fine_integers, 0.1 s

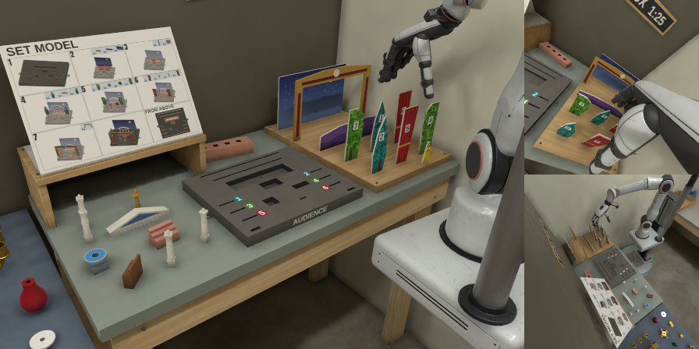R 488 -182 1070, 0 0 -100, 100 0 0, 136, tips 21 -16 175, 30 148 177, 6 149 178, -18 150 173, -40 147 146. Base. Camera -344 761 1436, 76 -44 -48, -50 -86 1
48841,-18179,107024,-22209,-22204,16,13630,2126,-1555,17525,2993,14849,17696,563,14918,17794,-1779,14974,17268,-3989,14704,14585,0,0,0

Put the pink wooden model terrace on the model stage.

48886,-18182,105280,-22215,-22207,9,13630,2119,-1548,17527,2995,14843,17699,560,14914,17796,-1782,14967,17270,-3990,14700,14588,13,-9,0
